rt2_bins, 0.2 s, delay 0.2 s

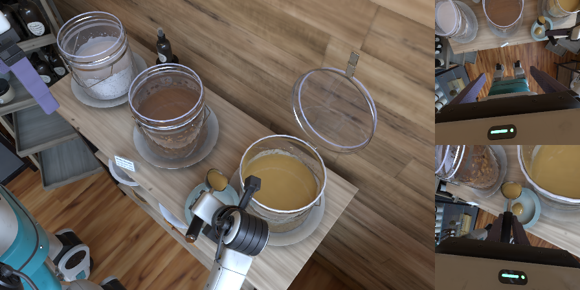R 410 -304 116, 13 56 -82, 17 -83 -53, 26. L 304 -24 449, 0 0 -100, 0 -100 0, 128. Camera 241 -536 886, 36 36 -86, 66 -75 -4

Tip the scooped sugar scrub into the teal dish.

0 149 150 119 111 108 115 255 128 128 128 128 128 128 0
